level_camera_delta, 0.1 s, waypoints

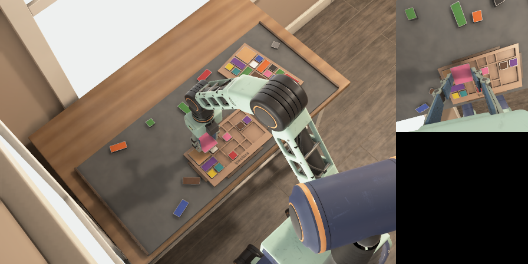R -71 1478 673, 0 100 0, 78 1 63, 53. Base. Camera 1547, -6 90 43, 100 7 0

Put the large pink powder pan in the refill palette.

R568500523500498499494 B501499500
